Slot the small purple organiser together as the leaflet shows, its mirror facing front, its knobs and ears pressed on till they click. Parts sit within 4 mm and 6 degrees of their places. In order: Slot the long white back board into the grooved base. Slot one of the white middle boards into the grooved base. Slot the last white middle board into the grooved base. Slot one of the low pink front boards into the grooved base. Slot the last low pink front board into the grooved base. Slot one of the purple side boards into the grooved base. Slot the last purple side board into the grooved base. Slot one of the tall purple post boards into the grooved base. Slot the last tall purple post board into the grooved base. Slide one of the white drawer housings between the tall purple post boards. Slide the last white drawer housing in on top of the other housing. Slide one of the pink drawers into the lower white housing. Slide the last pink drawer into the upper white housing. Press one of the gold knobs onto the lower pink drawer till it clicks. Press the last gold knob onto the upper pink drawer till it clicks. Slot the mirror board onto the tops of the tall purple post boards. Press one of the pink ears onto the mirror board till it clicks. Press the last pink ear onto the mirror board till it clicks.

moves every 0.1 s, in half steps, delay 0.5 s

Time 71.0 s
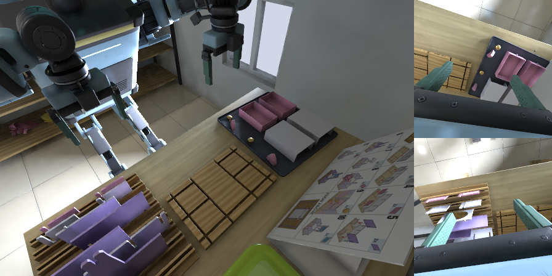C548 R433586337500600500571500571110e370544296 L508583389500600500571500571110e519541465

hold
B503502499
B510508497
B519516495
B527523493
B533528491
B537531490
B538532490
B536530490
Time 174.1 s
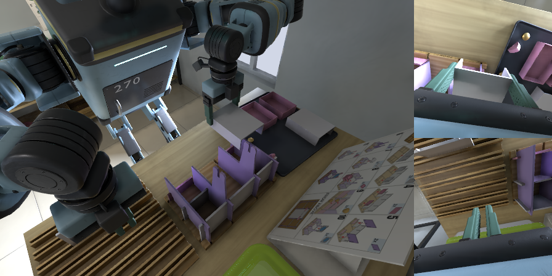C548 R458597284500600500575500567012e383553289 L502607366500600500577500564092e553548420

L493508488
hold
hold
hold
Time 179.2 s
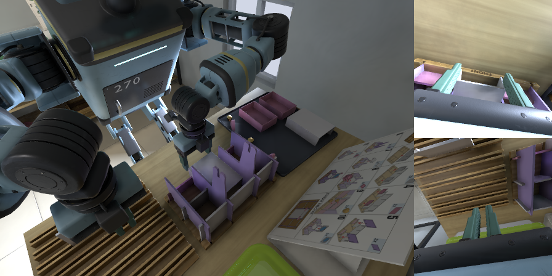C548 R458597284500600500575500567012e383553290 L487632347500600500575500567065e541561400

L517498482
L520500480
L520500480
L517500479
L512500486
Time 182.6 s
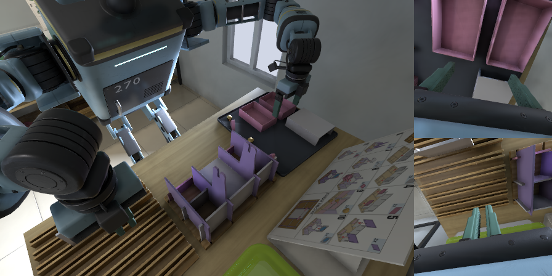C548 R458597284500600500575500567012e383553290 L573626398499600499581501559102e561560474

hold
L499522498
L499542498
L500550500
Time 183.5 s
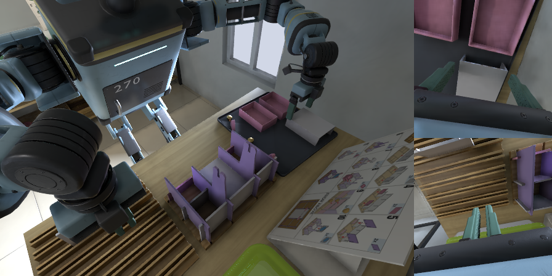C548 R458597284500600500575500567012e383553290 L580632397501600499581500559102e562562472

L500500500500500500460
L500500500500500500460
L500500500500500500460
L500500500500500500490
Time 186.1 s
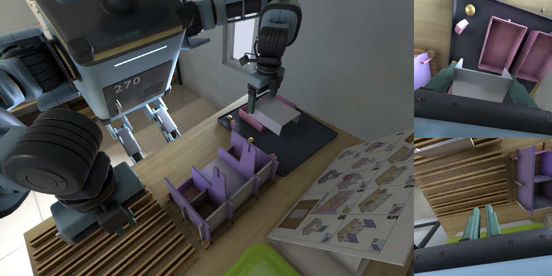C548 R458597284500600500575500567012e383553290 L536613389500600499579500562092e562551459

L417466417498498501500
L423468415498496501500e448476402
L427474415e438474406
L433486423500498500500
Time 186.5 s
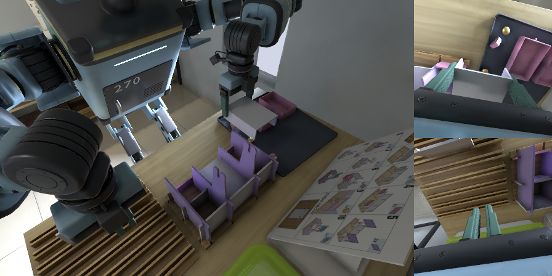C548 R458597284500600500575500567012e383553290 L514606376501600499577500564092e558543436

L450516440
L468544461498498501500
L487552483
L496542495
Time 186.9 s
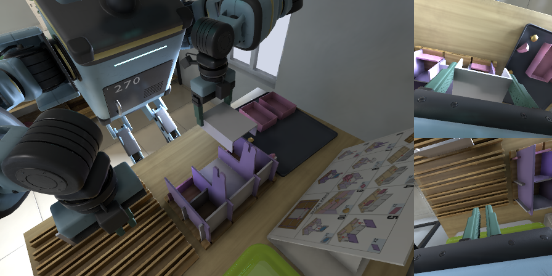C548 R458597284500600500575500567012e383553290 L497599358500600500575500566092e546538414

L500526500
hold
hold
hold
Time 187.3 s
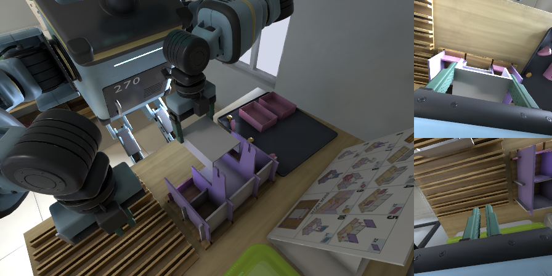C548 R458597284500600500575500567012e383553290 L487604347500600500575500567092e540542403

L501502502
L503506500
L502508499
L500510500
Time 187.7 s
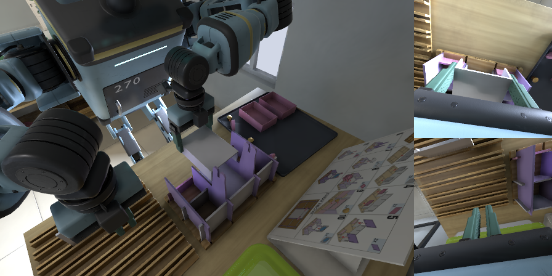C548 R458597284500600500575500567012e383553290 L487609347499600499575501567092e540544403

L500512500499500498500
L500512500
L498510501
hold
hold
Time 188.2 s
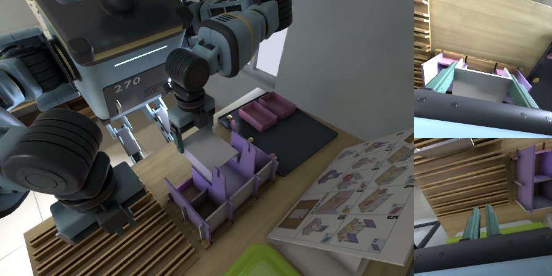C548 R458597284500600500575500567012e383553290 L487610347500600499575501567092e540544403

hold
L502516499
L502532499
L502540499
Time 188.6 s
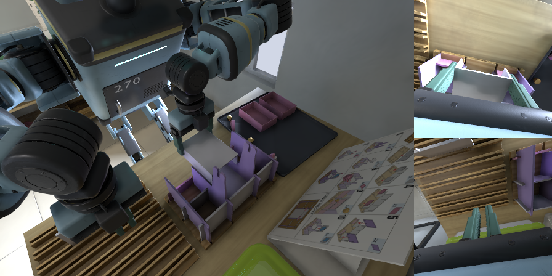C548 R458597284500600500575500567012e383553290 L487612347500600499575501567092e540545402

L503538498e497514492
L508530491
L514520482
L519510478
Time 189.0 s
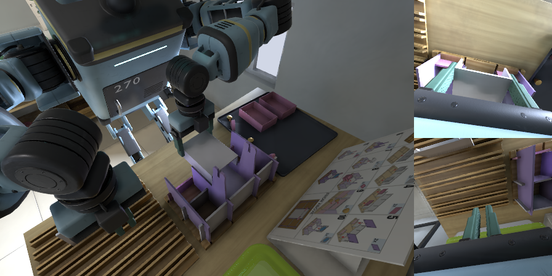C548 R458597284500600500575500567012e383553290 L487616347500600499575501567092e540547402

L518504481
L512500489
hold
hold
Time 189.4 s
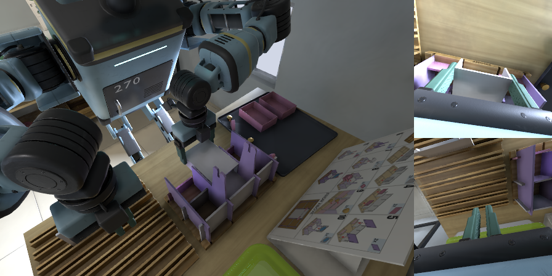C548 R458597284500600500575500567012e383553290 L489622345500600499575501567092e540550401

hold
L500500500500500500510
L500500500500500500509
hold
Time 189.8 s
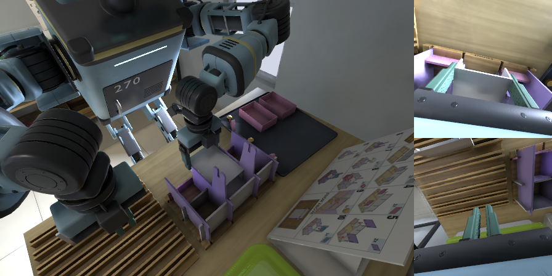C548 R458597284500600500575500567012e383553290 L491623342500600499575501567092e540551400

hold
L495498506
L487496515
L480494520
L479494521
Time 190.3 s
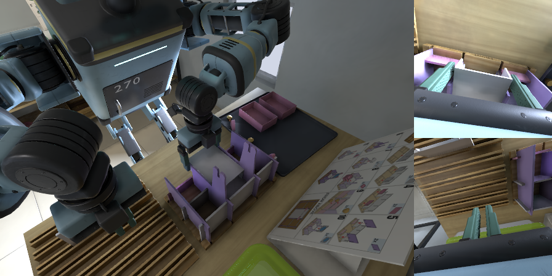C548 R458597284500600500575500567012e383553290 L491623342500600499575501567101e540551400

L485496517
hold
hold
hold
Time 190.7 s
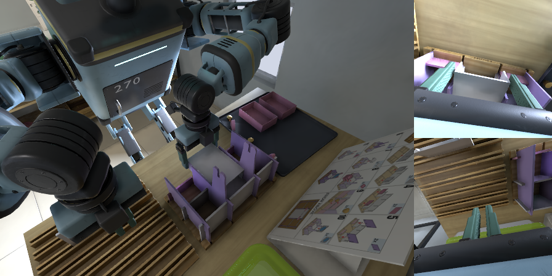C548 R458597284500600500575500567012e383553290 L489622345500600499575501567101e540550401

L498500501501500502460
L498500501500500500460
L500500500500500500460
L500500500500500500473
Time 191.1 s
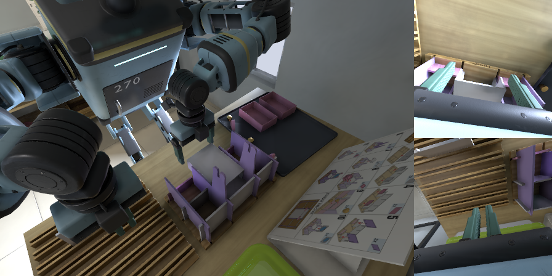C548 R458597284500600500575500567012e383553290 L487621347500600499575501567101e540550401

hold
hold
L504500495
L512500486
L518500481
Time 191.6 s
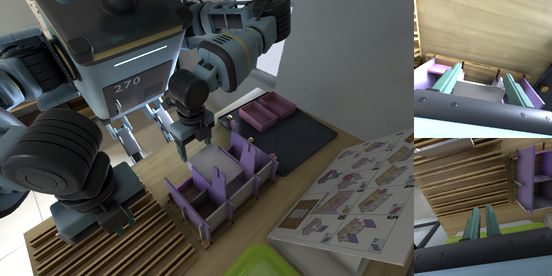C548 R458597284500600500575500567012e383553290 L487621347500600499575501567065e540550401

L520500480
L519500478
L517500479
L513500485
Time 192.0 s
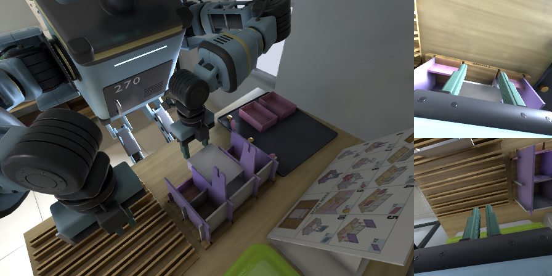C548 R458597284500600500575500567012e383553290 L487621346500600499575501567060e540550401

hold
L502500499
hold
hold
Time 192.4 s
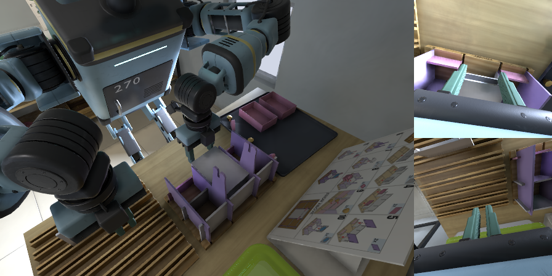C548 R458597284500600500575500567012e383553290 L491621341500600499575501567060e540551400

L492490509500500500536
L486482518
L493478528e509480516
L508482540500502500500e520478530
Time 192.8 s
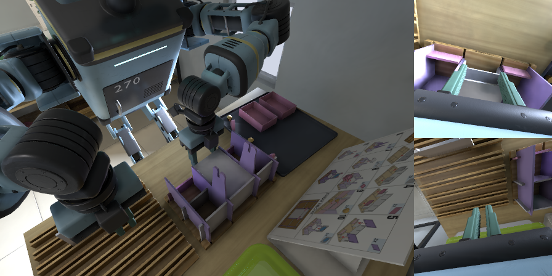C548 R458597284500600500575500567012e383553290 L493621340500600499575501567060e540552400

L524496567e536484551
L534510595500504500500
L544514610500504500500
L547516615502504499500
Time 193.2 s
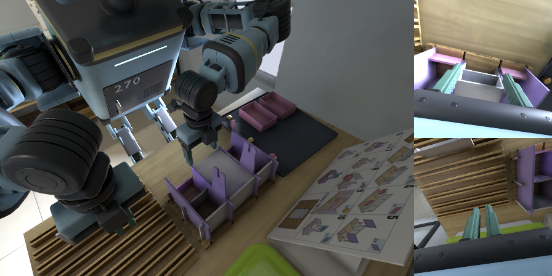C548 R458597284500600500575500567012e383553290 L491618344500600499575501567093e541549402

L552518611502504499500e547504605
L557518608502506499500e543506616
L566518603e537518628
L572518601503504500500e527522638
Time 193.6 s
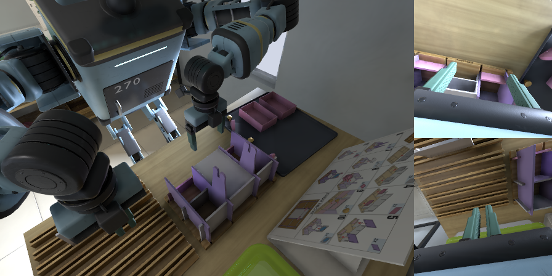C548 R458597284500600500575500567012e383553290 L498619362500600498576501565096e551548417

L578518596503504500500e514524643
L581516589500504500500e499526647
L580516582500504500500e485526639
L574514574502504499500
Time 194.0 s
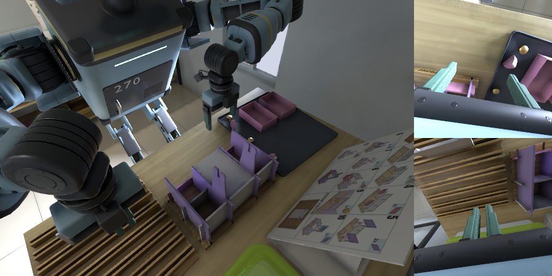C548 R458597284500600500575500567012e383553290 L510623385501600498578501562096e560550442

L558510556
L538506537502502499500
L519504515
L508502504
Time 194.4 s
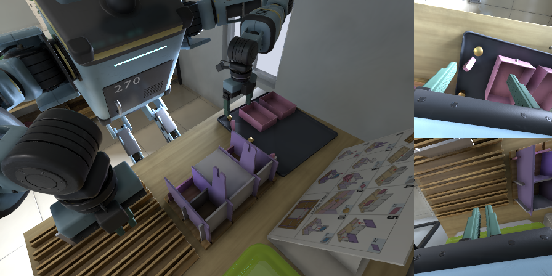C548 R458597284500600500575500567012e383553290 L527626405500600498580501560096e561556474

hold
hold
L497520500
L496540501
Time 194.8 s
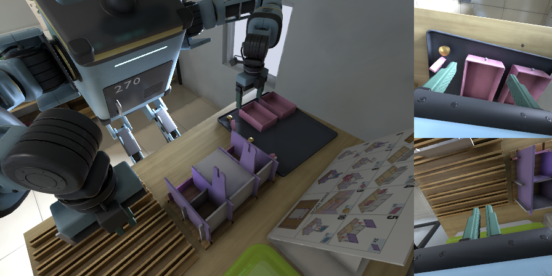C548 R458597284500600500575500567012e383553290 L536628413500600499581501558096e557560487

L498548501
L500544500
L500526500
hold
hold
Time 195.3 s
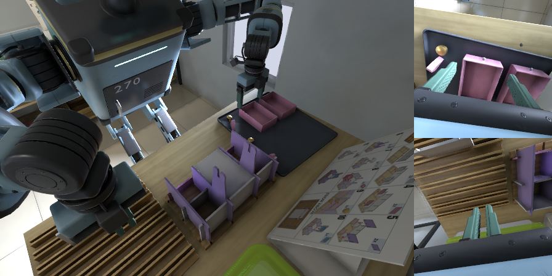C548 R458597284500600500575500567012e383553290 L536631414500600499581500558096e557561487

hold
L500500500500500500460
L500500500500500500460
L500500500500500500460
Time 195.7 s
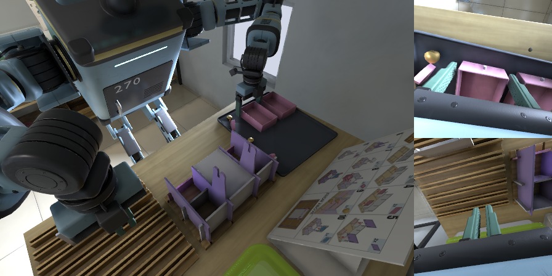C548 R458597284500600500575500567012e383553290 L536638414500600499581500558096e558563485

hold
L500500500500500500460
L500500500500500500460
L500500500500500500490
L500500500500500500490
L500500500500500500490
hold
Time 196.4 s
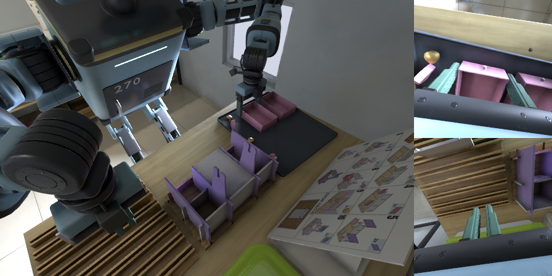C548 R458597284500600500575500567012e383553290 L536638414500600499581500558082e558563485

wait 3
L500476500
L499446498e497480510
L494416495e494470509
L486398488e499466496
L461408469501498502500e509454456
L436430446501496502500
L417456427500496500500
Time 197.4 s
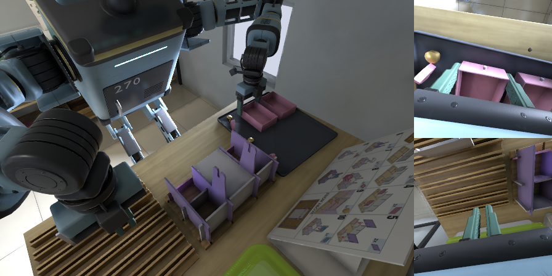C548 R458597284500600500575500567012e383553290 L536635414500600499581500558082e557561487

L408474422500496500500
L404482420498496501500e497450354
L403482418498496501500e481452353
L404480420498496501500e468460359
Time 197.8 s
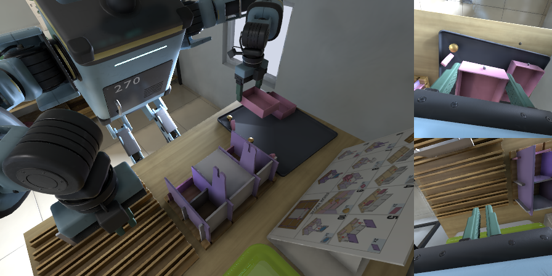C548 R458597284500600500575500567012e383553290 L530615409500600499580500559082e559551478

L403480418498494501500e456468363
L404482417498494501500e446472373
L405484419500496503500e435478381
L408492422498496501500
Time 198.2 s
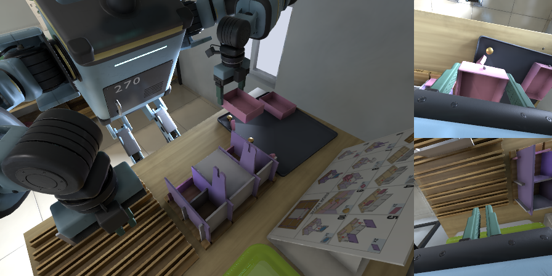C548 R458597284500600500575500567012e383553290 L510609392501600500579500562082e559540447

L418510432498496501500
L444548452
L468584471498498501500e473538448
L487606487
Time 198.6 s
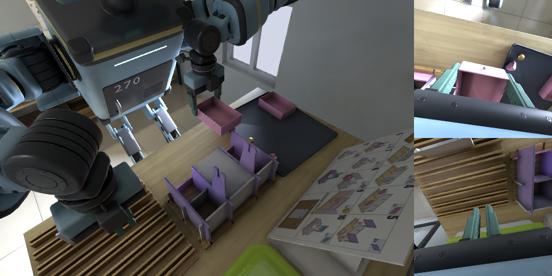C548 R458597284500600500575500567012e383553290 L490606375500600500576500565082e547534419

L499606496
L503586500
L501556502
L500526500
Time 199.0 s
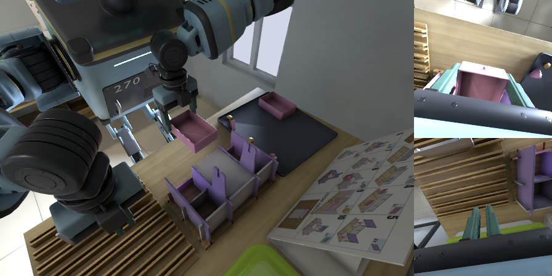C548 R458597284500600500575500567012e383553290 L474612363500600500575500566082e537538402

hold
hold
L501500502
hold
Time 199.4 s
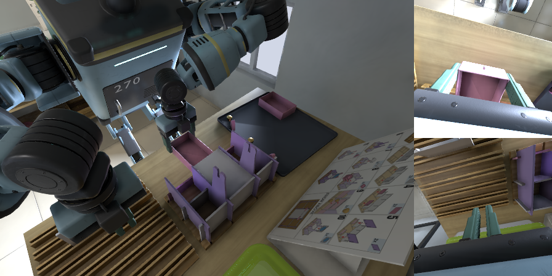C548 R458597284500600500575500567012e383553290 L473631362500600500574501567082e536549397

L504504499
L505508496
L506506495
L508502494
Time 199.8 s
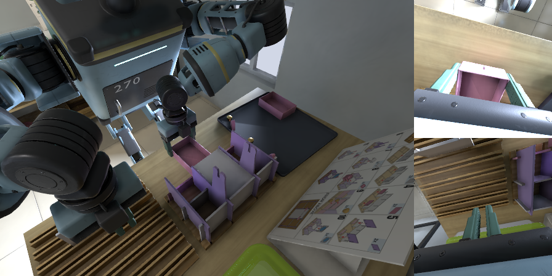C548 R458597284500600500575500567012e383553290 L473633362500600499574501567082e536549397

L508500491
L508500491
L507500492
L505500494
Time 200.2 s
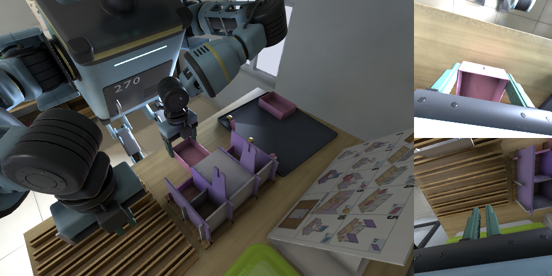C548 R458597284500600500575500567012e383553290 L474635361500600499574501567082e537550397

hold
hold
hold
L510500487e497492500
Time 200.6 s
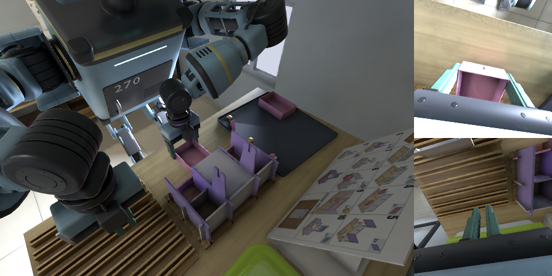C548 R458597284500600500575500567012e383553290 L476635359500600499574501567082e537550398

L522500476e502496503
L527500469
L530500470
L530500467
L530500467
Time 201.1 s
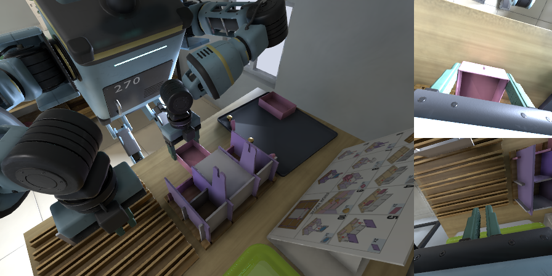C548 R458597284500600500575500567012e383553290 L476635359500600499574501567082e537550398

L532500466
L530500467
L527502469
L522502476
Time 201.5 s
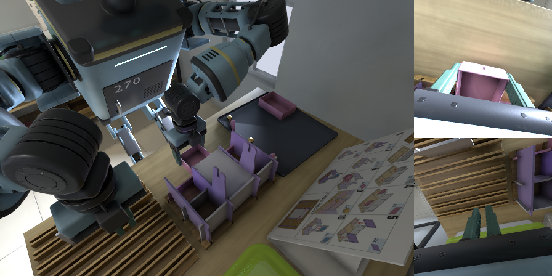C548 R458597284500600500575500567012e383553290 L482635352500600499575501567082e538551398

L512500486
L504500495
hold
hold
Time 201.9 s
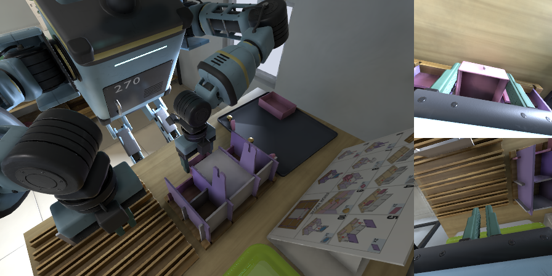C548 R458597284500600500575500567012e383553290 L489635345500600499574501567082e538553398

L500500500500500500510
L500500500500500500509
hold
hold
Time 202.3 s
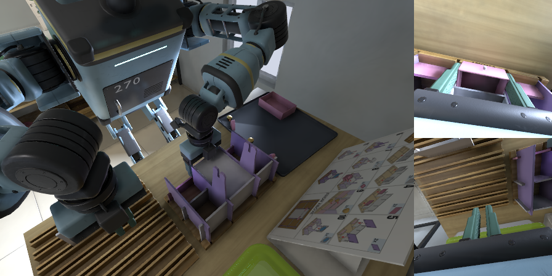C548 R458597284500600500575500567012e383553290 L491635342500600499574501567082e538554398

L495500506
L487498515
L480494520
L480494520e499488498
L485496517e498490501
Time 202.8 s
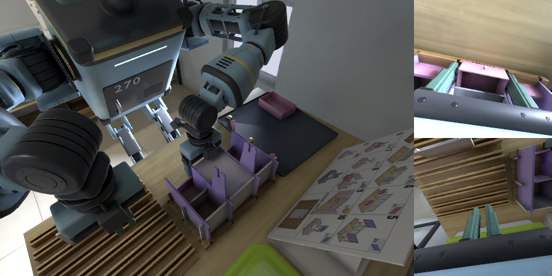C548 R458597284500600500575500567012e383553290 L491635342500600499574501567091e538554398

Le496494498
hold
hold
L500500500
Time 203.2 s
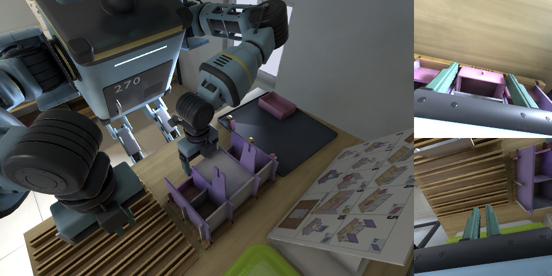C548 R458597284500600500575500567012e383553290 L488634345500600499574501567091e538552398

L500500500500500500469
hold
hold
hold
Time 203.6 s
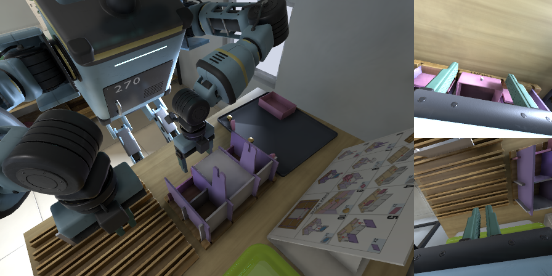C548 R458597284500600500575500567012e383553290 L487634347500600499574501567091e538551398

hold
hold
L504500495
L510500487
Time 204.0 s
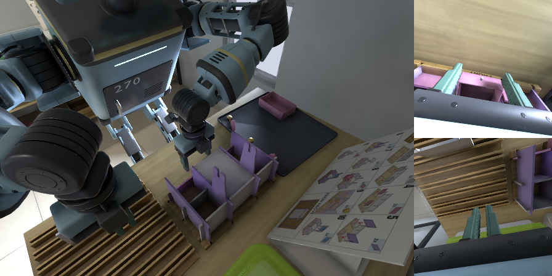C548 R458597284500600500575500567012e383553290 L487634347500600499574501567063e538551398

L517500482
L520498480
L520498477
L519498478
L513500485
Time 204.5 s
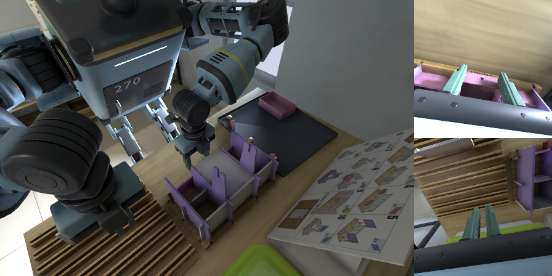C548 R458597284500600500575500567012e383553290 L488634346500600499574501567060e538552398

hold
L502500499
hold
hold
